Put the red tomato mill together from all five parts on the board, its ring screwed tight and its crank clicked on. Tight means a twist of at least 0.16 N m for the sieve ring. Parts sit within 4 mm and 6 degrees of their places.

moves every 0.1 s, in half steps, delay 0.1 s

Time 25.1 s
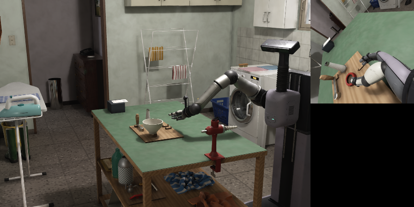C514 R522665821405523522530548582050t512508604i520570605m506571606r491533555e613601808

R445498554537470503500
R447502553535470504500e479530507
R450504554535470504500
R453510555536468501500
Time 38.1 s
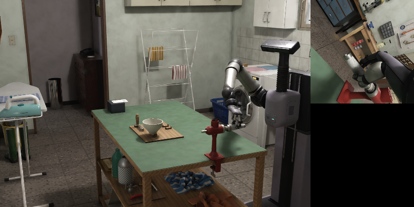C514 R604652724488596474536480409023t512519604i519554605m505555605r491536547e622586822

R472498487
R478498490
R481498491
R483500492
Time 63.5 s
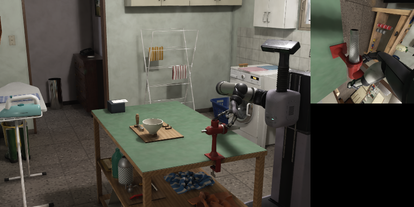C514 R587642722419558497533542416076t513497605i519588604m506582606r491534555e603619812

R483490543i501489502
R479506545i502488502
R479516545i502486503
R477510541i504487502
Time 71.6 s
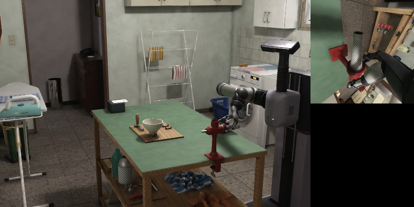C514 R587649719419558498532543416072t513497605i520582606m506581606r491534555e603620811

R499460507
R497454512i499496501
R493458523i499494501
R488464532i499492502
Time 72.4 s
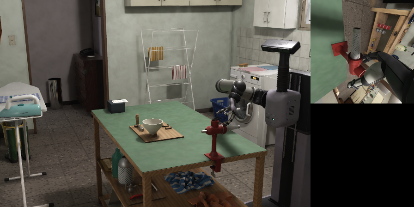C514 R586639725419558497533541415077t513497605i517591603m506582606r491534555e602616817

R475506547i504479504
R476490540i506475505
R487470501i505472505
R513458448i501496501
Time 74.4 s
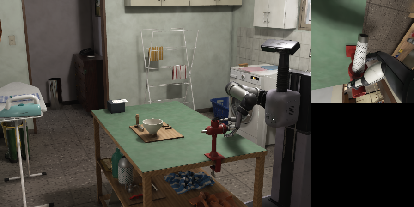C514 R588652718409535520521583448073t513497605i520582605m506581606r491534555e615615792

R502504499531500514500
R503502501523500511500
R501502502514500507500
R501500502
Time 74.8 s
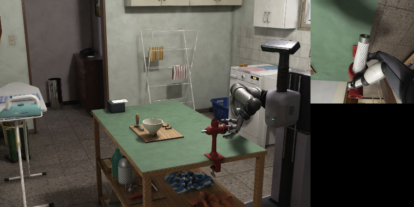C514 R588652718406523525513593466073t513497605i520582605m506581606r491534555e620616785

hold
Rt500504500i500496500m500497500
Rt500505500m500496500
Ri500496500m500496500
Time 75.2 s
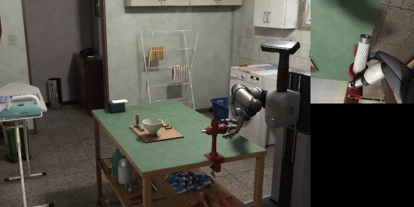C514 R588652718406520526512594469069t513499605i520580606m506580606r491534555e621617784

Rt500504500i500496500m500496500
Rt500504500i500496500m500495500
Rt500504500i500496500m500495500
Rt500504500i500496500m500495500
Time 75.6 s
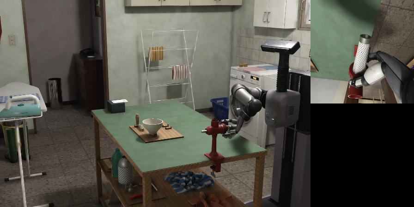C514 R588652718406521526512594469058t513504605i520575605m505575606r491534555e621617784

Rt500504500i500496500m500495500
Rt500504500i500496500m500500499
Rt500499500i500501500m500500499
Rt500510500i500496500m500494499r500500499
Rt501520498i499490500m500489499r500500498
Rt502528495i499486498m499485497
Rr500500498
Rt502528494i499486498m500484497r500500498
Rm500485497r500500498
Rr500500498
hold
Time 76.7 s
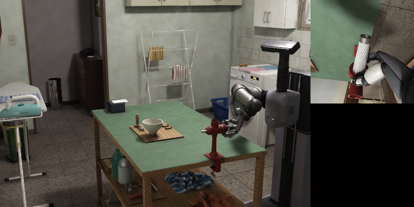C514 R588652718406521526512594469050t513508604i520570605m505571605r491534551e621617784

Rr500500498
R503498501493500499500
R501498502483500492500r500501498
R501496502473500490500
R501496502468500488500
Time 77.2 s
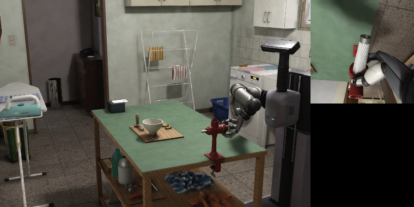C514 R588652718406524525514592463050t511508604i520570605m505572605r491534549e620616786

R501496502471500489500t505528495r500501498
R500496500476500491500
R500498500483500492500
R500498500486498493500t507527495m500484497r500501500
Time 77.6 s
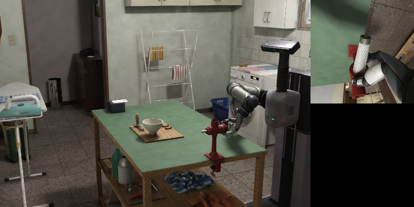C514 R588652718408533520519584449050t510509604i521570605m505572605r491536547e615615792

R500498500487498495500
R500498500487500495500
R500498500489500494500t508528495
R500498500489500494500
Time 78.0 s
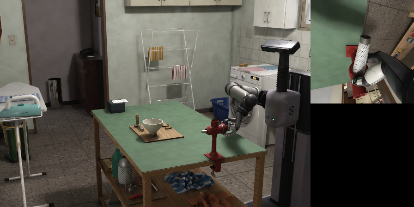C514 R588652718409537518521580444050t510508604i521570605m506572605r491536547e613615794

R501498502489500494500
R501498502487500495500
R500498500487500495500
R502498499487500495500
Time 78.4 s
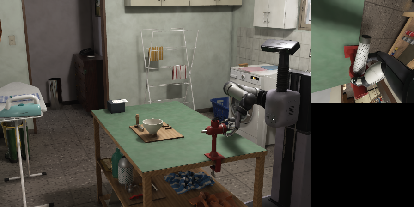C514 R588652718410540515524576439049t512509604i521570605m506572605r491536547e612616796

R502496499481500493500t508527495i497486499
R503496501475500489500
R501494502473500490500
R502498499503500501500
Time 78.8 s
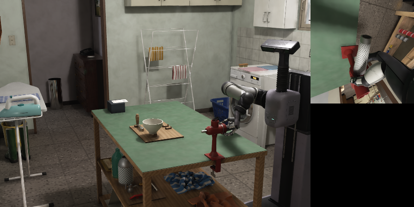C514 R588653718412546511527568432049t512509604i521569606m507572606r491536547e609616800

hold
hold
hold
hold
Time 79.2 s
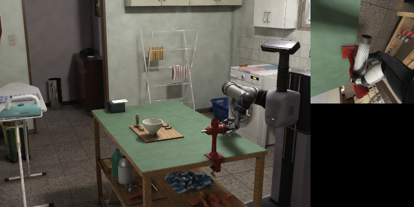C514 R588653718411544512526571435049t514509605i520569606m506571606r491536547e610616799

Rt505522496i498489498m499488497
Rt502509500i499496500m499495500
Rt500499500i500501500m500501500
Rt500498500i500502500m500502500
Rt500497500i500503500m500503500
Rt501496500i500504500m500504500
Rt500491500i500509500m500508500r500499503
Rt499494500i499506500m500505500r500498505
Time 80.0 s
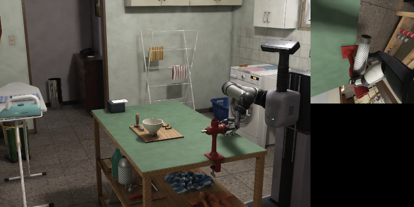C514 R588652718411544512526571434059t514504605i521574606m506576606r491536547e610616799

Rm499502500r500498506
Rr500499505
Rt499498500i500503500m499502500
R513488494r500500502
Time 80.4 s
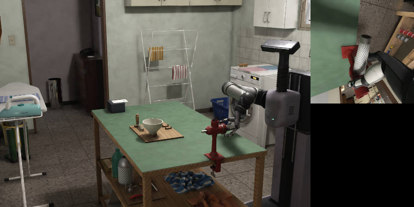C514 R588652718411544512526570434068t513499605i520579606m505580606r491534554e610616799

R525476486t499503500i500498500m500497500
R538464478t500511500i500489500m500489500
R545456473501500502500t500511500
R550442470501498511500t500502500i500501500m500500499
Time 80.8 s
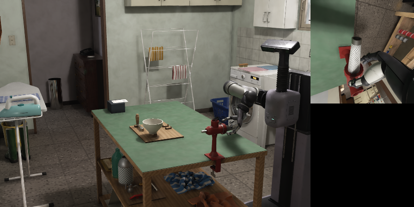C514 R592648716411544512526570434058t513504605i520574606m505574606r491534555e612615797

R555428470503494521500t500509500i500497500m500496499r500500499
R545428479503490531500t500503500r500500501
R532436492505490540500i500498499
R512448503507488543500i500497499r500500501
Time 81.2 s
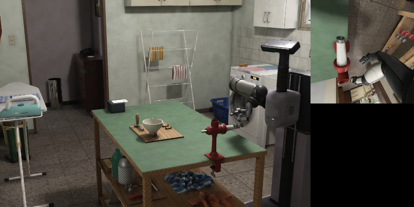C514 R600637711406532509519574436047t513510605i520571606m505569605r491534555e619609791

R501458511508488545500t500509499i500497500m500496500r500500499
R490466516509488544500t500500499i500498500m501500500r500500499
R484472518509488544500t500499500m500501500
R480476523509488544500
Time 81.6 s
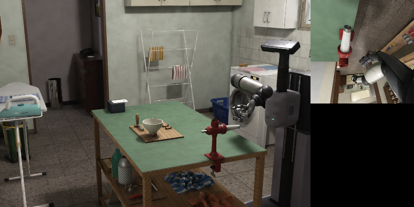C514 R599629712400506503503580441042t513513604i520568605m505567605r491534555e621603793

R476478524509488544500
R471480527509490544500t500499500
R466484527511490543500
R464486528511490543500
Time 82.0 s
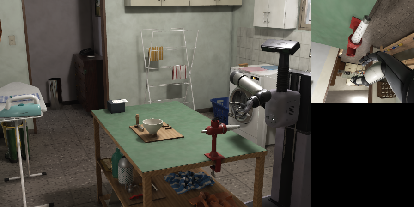C514 R595624716402479496485582445046t512510605i520569605m505569605r491534555e621600797

R462488528513490542500
R460488532514490544500
R457490531516490543500
R453492533516492543500
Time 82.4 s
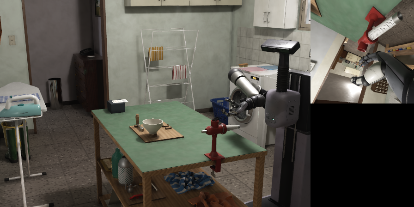C514 R588621721412455488467580450046t512510605i520569605m505569605r491534555e619597803

R451492532517492543500
R449494532519492542500
R447494533519492542500
R445494534521494541500
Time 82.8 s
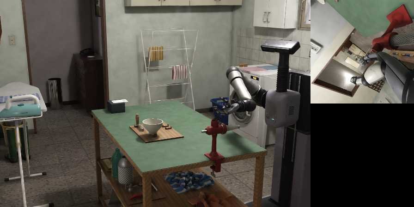C514 R580619726427436477449574456046t512510605i520569605m505569605r491534555e617595808

R443494533522496538500
R442494531526496537500
R439494530528496536500
R438492528531496534500
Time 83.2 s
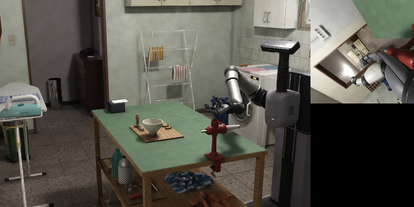C514 R570618732444425465434566464046t512510605i520569605m505569605r491534555e615595814

R437490527533496533500e501490526
R438488524536494530500e503488525
R441484521539494526500
R444482517540492521500
